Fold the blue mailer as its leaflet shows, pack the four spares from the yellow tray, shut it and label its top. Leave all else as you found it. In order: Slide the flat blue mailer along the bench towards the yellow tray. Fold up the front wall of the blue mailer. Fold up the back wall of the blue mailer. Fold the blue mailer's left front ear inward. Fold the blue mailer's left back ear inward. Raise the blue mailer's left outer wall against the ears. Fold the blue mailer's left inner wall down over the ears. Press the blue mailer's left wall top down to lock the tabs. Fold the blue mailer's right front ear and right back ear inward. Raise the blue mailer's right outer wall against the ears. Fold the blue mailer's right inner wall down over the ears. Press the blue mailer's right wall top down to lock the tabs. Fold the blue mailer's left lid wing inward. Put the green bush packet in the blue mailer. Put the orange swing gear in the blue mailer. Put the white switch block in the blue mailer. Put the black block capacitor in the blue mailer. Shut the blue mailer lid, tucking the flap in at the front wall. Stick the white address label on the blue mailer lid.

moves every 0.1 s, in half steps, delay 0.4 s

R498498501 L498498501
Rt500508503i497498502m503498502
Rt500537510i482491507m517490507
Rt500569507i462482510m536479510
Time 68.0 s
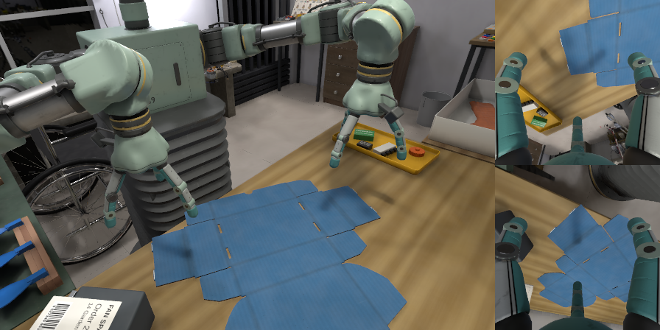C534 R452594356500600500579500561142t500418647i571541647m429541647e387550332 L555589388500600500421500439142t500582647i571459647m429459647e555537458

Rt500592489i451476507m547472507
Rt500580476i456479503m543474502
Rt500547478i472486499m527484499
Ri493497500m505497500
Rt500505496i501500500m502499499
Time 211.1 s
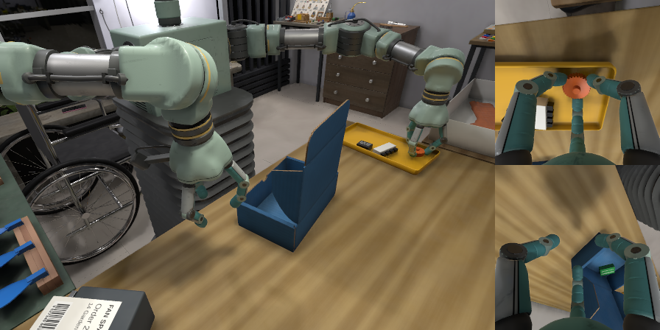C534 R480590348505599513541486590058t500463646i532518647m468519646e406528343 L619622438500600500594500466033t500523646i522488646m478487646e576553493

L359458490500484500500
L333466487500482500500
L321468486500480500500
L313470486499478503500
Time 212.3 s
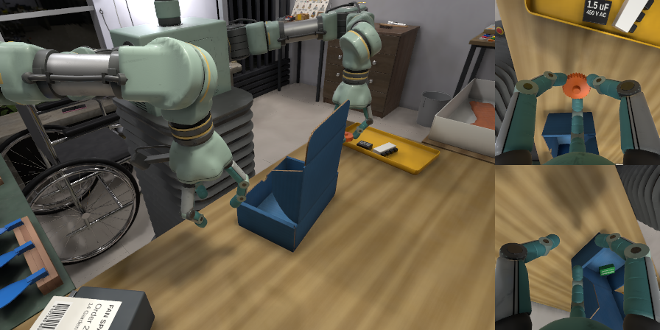C534 R480590348505599513541486590058t500463646i532518647m468519646e406528343 L556604433501600500600499491033t500523646i522488646m478487646e576543500

L366490381501478502500
L382494359501478502500
L397498345500478500500
L415498339498480501500
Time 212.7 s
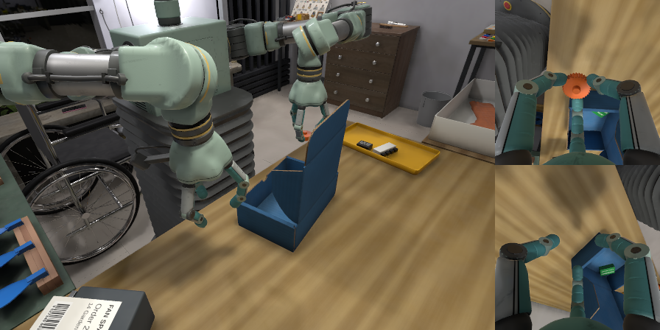C534 R480590348505599513541486590058t500463646i532518647m468519646e406528343 L525600424500600500600500504033t500523646i522488646m478487646e572542480

L462502339498484501500
L523504346498488501500
L569522369
L582548398
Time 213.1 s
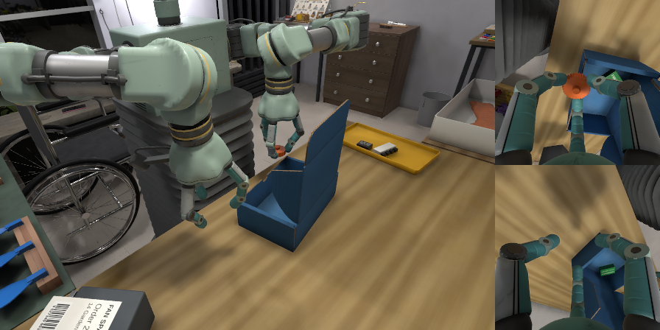C534 R480591348505599513541486590058t500463646i532518647m468519646e406528343 L510600402500600501599500515033t500523646i522488646m478487646e558542453

L565578435
L539602468
L519600488
L507586500
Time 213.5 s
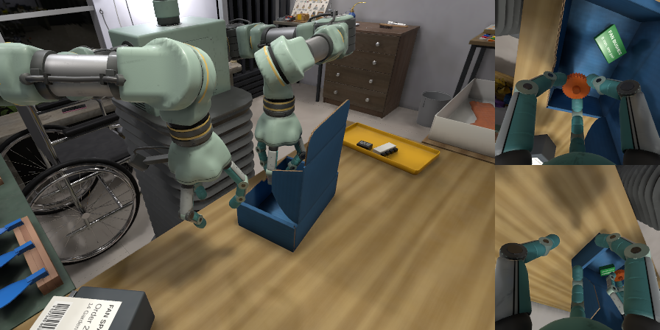C534 R480591348505599513541486590058t500463646i532518647m468519646e406528343 L515603379499600501598500520033t500523646i522488646m478487646e548543441

L502556503
hold
L500510504i485506494m513507495
hold
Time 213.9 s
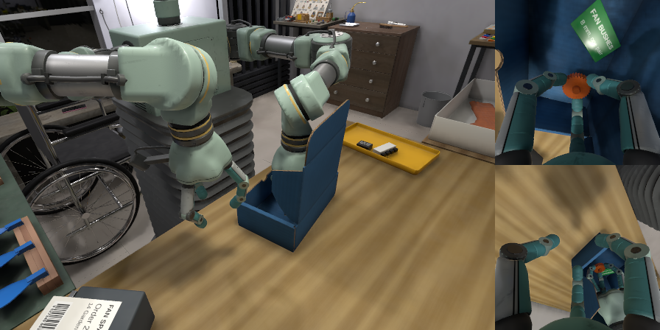C534 R480591348505599513541486590058t500463646i532518647m468519646e406528343 L519618374499600501598500520033t500523646i522488646m478487646e547553439

hold
hold
hold
hold
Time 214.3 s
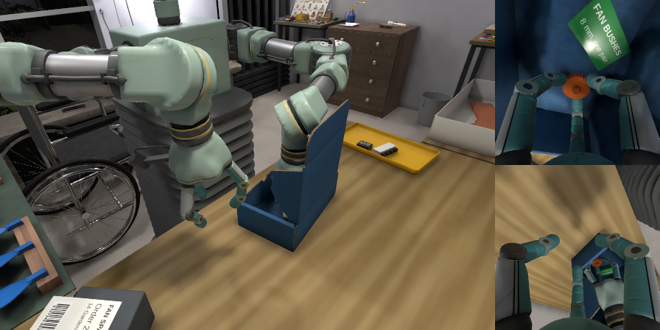C534 R480590348505599513541486590058t500463646i532518647m468519646e406528343 L519622375500600501598500520033t500522646i522487646m478487646e547556439

L502496503
L503496505
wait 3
Lt500492496i486507494m514506494
Lt500496499i493504498m507503498
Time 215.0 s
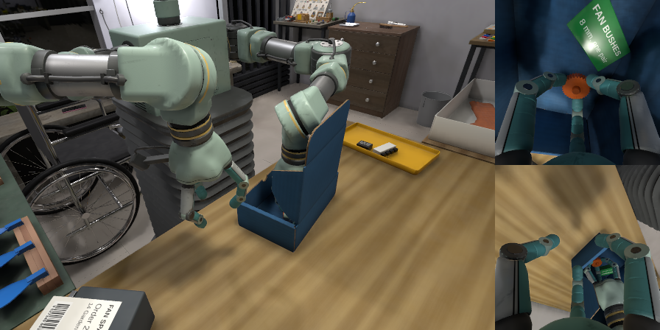C534 R480591348505599513541486590058t500463646i532518647m468519646e406528343 L520622375500600500598500520033t500522646i522487646m478487646e547556439

Lt500501500i500500501m500500501
Lt500502500i501499500m498499500
Lt500503500i502498500m497499500
Lt500504500i503498499m497498499
Lm497498500
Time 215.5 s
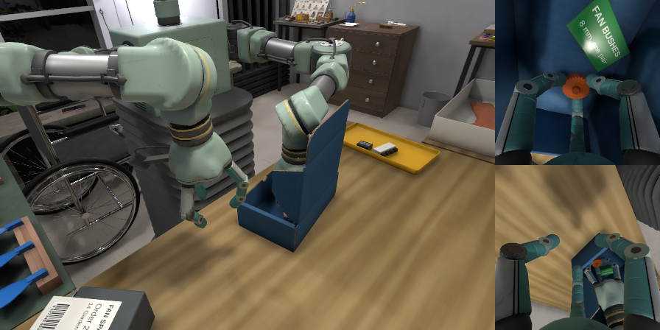C534 R480591348505599513541486590058t500463646i532518647m468519646e406528343 L520622375500600500598500520034t500523646i522487647m478487646e547556439

Lm499499500
hold
Lm501501500
hold
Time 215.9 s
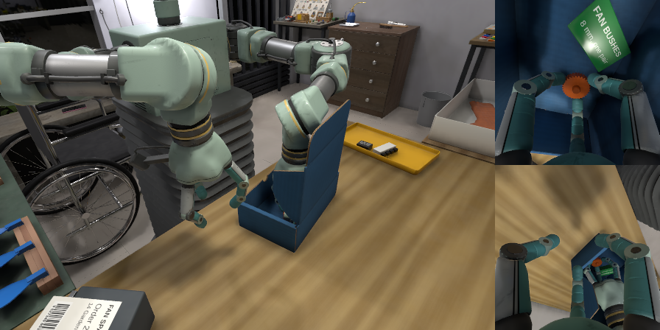C534 R480591348505599513541486590058t500463646i532518647m468519646e406528343 L520622375500600500598500520041t500527646i525485647m474485646e547556439

L499478503
L499448503
L495410508
L487378517
L461384543t500502500
L427412579m499499500
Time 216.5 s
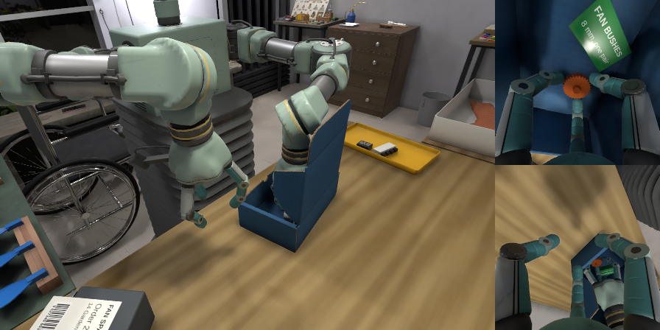C534 R480591348505599513541486590058t500463646i532518647m468519646e406528343 L520620375500600500598500520043t500528646i526484646m474485646e547554439

L421454585t500502500
L444480561500500500500i501500500
L476492529t500501500
hold
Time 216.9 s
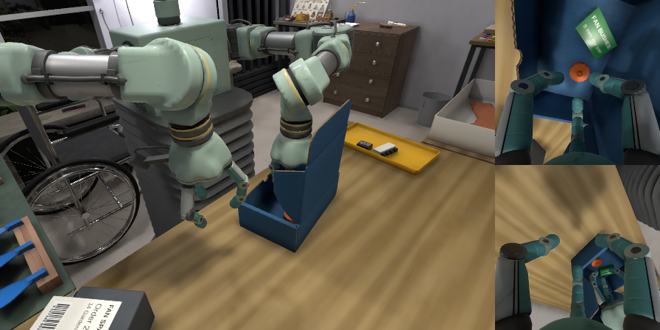C534 R480590348505599513541486590058t500463646i532518647m468519646e406528343 L517604378500600500598500520043t500529646i526484646m474485646e549543442

hold
hold
L498494553500502500500t500506500i505498500m495497500
L501492603500504500500i505497500
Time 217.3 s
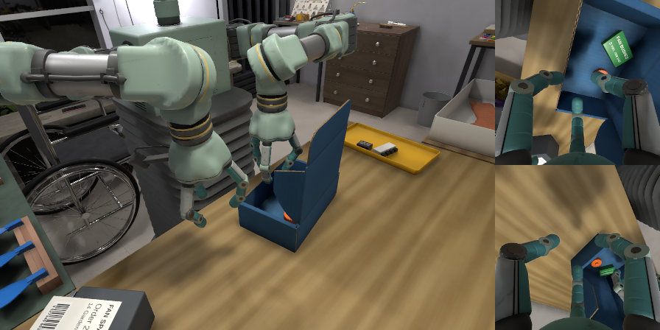C534 R480590348505599513541486590058t500463646i532518647m468519646e406528343 L508600387500600500598500520045t500530647i527484646m473484646e550542444

L527492644500506500500e578512597
L556494656500508500500t500502500
L581496655500508500500
L593498652500508500500m499500500
